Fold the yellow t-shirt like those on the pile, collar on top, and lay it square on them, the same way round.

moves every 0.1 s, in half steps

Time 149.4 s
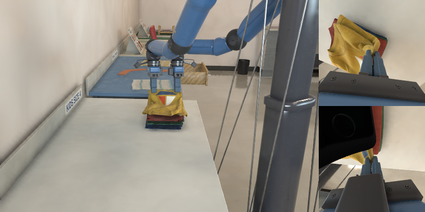C518 R524615667502599484484516597007e588543632 L494615662503599484484516597008e522544598

R515500479500504500500 L516500485500504500500 B513491511
R517498478500504500500 L515500483498504501500 B514491511
R517500478500504500500 L515500483498504501500 B514492511
R515500479499504498500 L515500483500504500500 B514492511
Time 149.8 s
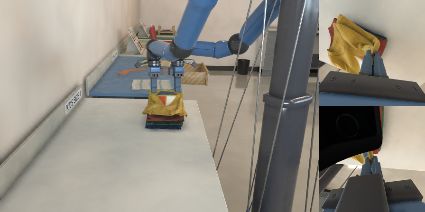C518 R525615667502599484484516598007e591548635 L494615662502599484484516597008e524547599

R513500480499506498500 L513500483500504500500 B513491511
R515500479 L513500483500504500500 B513491511
R515500479500504500500 L514498484500504500500 B513491511
R516498480500504500500 L514498484500504500500 B513492510
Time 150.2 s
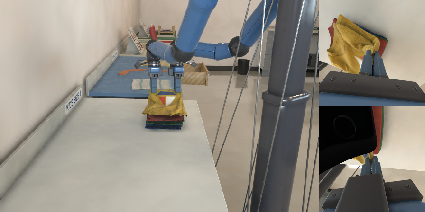C518 R524615667503599484485516597007e593551638 L494615662502599484484516597008e525551599

R514500482500504500500 L514500484499504498500 B512492509
R513500483500504500500 L513500487499504498500 B511493509
R511500484 L511500488500504500500 B511493509
R509498485500502500500 L510500486500504500500 B510494508
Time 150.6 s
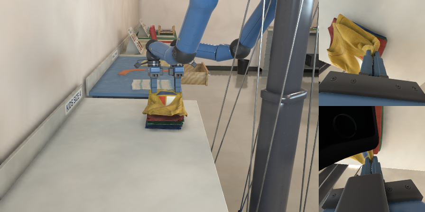C518 R525615667503599484484516597007e595554641 L494615662503599484484516597008e527553599

R509500485500504500500 L509498487 B509494507
R509500487 L508498490500502500500 B507495506
R508498490500502500500 L507500493 B506496505
R508500490 L507500493498502501500 B506497504
